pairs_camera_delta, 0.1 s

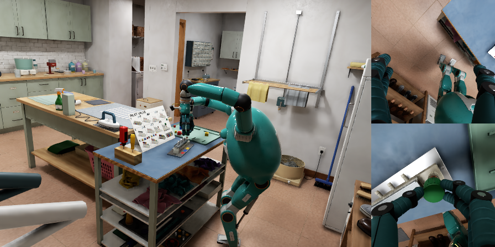R 13 61 2011, -7 95 29, 77 -14 63, 26, tips 0 -22 145, 12 19 146, -12 23 146. L -12 26 1408, -7 95 30, -19 -31 93, 126, tips 0 75 145, 12 -74 147, -12 -74 147. Base. Camera 1597, 7 -95 -29

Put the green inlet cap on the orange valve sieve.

R: position x=+0 y=+5 z=+3 rotation rx=+1.9 ry=-0.2 rz=+1.2 grip=-15 thumb thumb_x=+0 thumb_y=+20 thumb_z=-7 index index_x=+0 index_y=-14 index_z=-5 middle middle_x=+0 middle_y=-17 middle_z=-6 | L: position x=+0 y=+0 z=+0
